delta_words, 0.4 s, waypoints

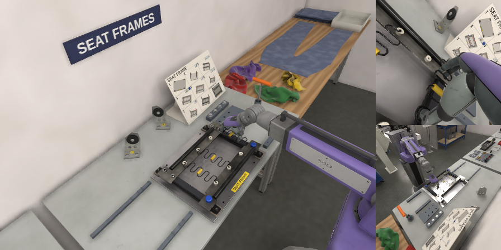R 172 879 872, 9 99 10, -77 1 64, 81, tips 16 1 122, 21 97 120, 4 96 123, -8 31 78, -18 32 70. Base. Camera 999, -3 68 74, 100 4 0

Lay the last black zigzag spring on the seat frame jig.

R left 31 down 16 near 28 tipaway 0 close 3t500502500i500498501m500498500r500500500l500500500 B500500500
